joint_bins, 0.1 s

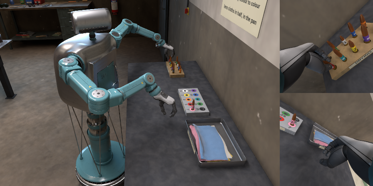R joints 85 33 -85 103 41 -77 73, 571 -115 122, 7 0 -100, 100 0 7, 20, tips 15 29 124, 21 64 125, 4 64 125. L joints 74 105 -96 76 118 -23 -19, 329 735 78, 8 3 -100, -91 -41 -9, 8, tips 15 -35 124, 21 -57 125, 4 -59 125. Torso joints 313. Base. Camera 825 -1049 846, -35 78 -52, 92 39 -3

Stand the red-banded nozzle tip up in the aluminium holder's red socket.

128 128 128 128 128 128 128 54 128 128 128 128 128 128 128 128 128 127 130 133 129 125 124 131 0 128 128 128 128 128 128 128 128 128 128 128 128 128
